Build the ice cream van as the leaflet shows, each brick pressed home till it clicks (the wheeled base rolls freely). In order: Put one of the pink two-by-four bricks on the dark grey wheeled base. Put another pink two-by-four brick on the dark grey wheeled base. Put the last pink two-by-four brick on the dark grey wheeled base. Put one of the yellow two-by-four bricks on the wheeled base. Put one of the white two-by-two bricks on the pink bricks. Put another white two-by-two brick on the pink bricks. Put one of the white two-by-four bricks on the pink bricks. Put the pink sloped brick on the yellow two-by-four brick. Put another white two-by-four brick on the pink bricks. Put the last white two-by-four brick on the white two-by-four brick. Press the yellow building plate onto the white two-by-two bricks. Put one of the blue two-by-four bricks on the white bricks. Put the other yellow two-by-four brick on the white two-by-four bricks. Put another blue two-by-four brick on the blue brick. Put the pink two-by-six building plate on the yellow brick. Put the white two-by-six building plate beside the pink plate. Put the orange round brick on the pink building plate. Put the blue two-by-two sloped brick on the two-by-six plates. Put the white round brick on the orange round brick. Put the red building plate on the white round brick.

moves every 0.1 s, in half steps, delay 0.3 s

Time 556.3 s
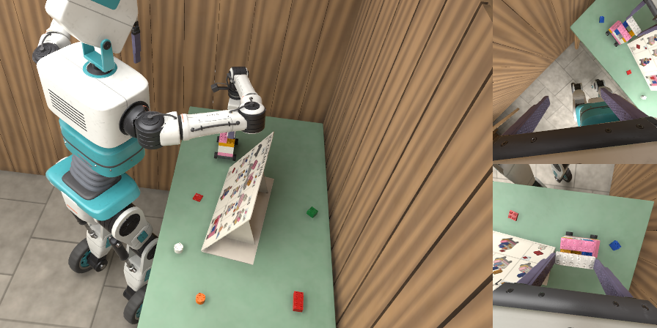C548 R520828591500600499509501600095e530744518 L416753600500600500579500438128e367720645

hold
hold
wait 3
R504502501502500501500
R506506502
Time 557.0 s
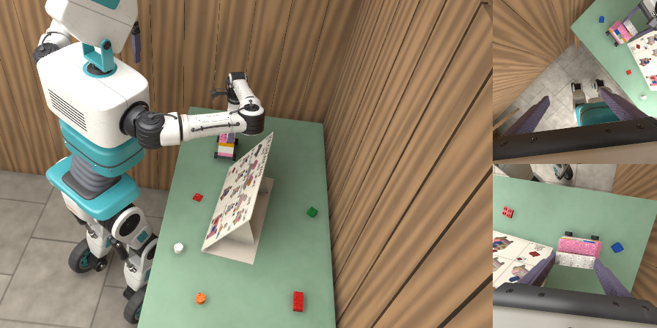C548 R520832591501600500507500600095e530747519 L416753600500600500579500438128e367720645

R504510501
R500510500
R500508500
R500506500
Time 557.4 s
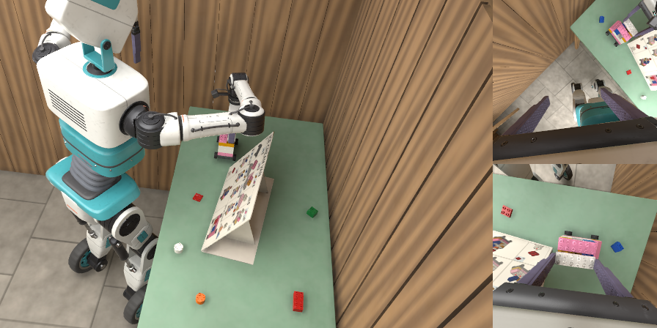C548 R521833591500600500507500600095e530747519 L416753600500600500579500438128e367720645

R497504500
hold
R497504500
R498506499
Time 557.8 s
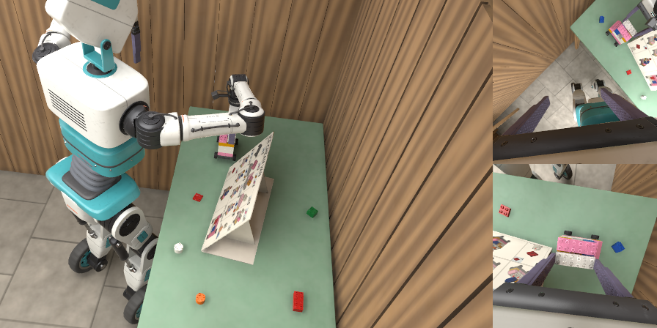C548 R521835591500600500507500600095e530748519 L416753600500600500579500438128e367720645

R500504500
hold
hold
hold
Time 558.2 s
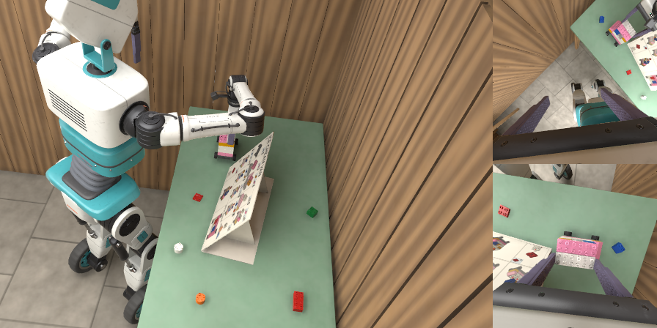C548 R521835591500600500507500600095e530748519 L416753600500600500579500438128e367720645

hold
R500510500
R500520500
R500528497
R500536494499500502500
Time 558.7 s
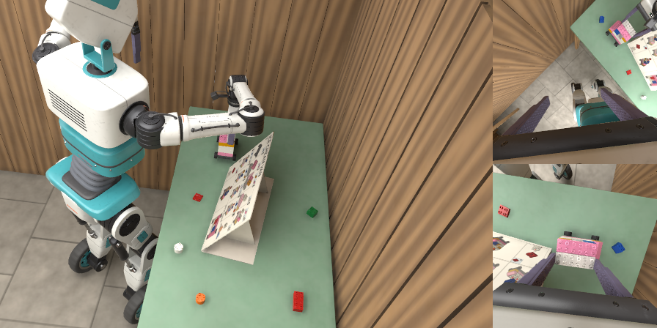C548 R521835591500600500507500600095e530748519 L416753600500600500579500438128e367720645

R500534494
R500530494
R501516493
R499504492
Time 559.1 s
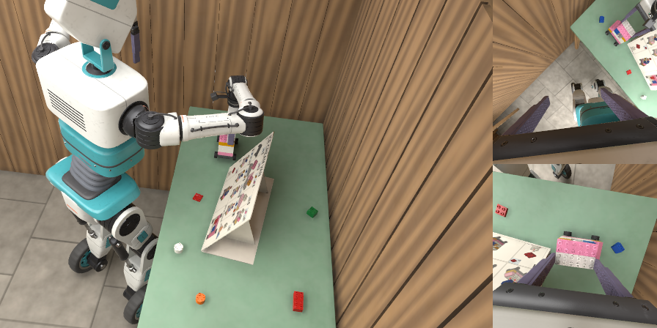C548 R521836592500600501507499600095e530749520 L416752599500600500579500438128e367720645

R500502494
hold
R500502500
hold
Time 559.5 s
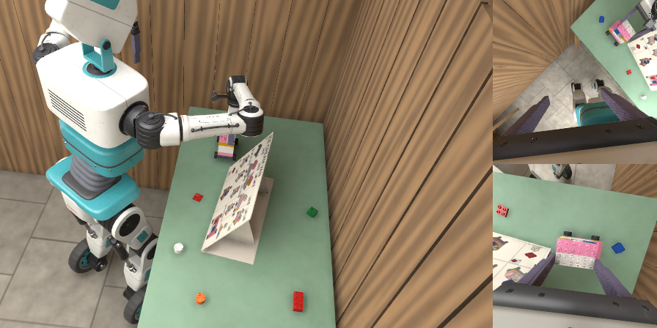C548 R521836591500600501507499600095e530749519 L416753600500600500579500438128e367720645

hold
hold
R500502500499500502514
hold
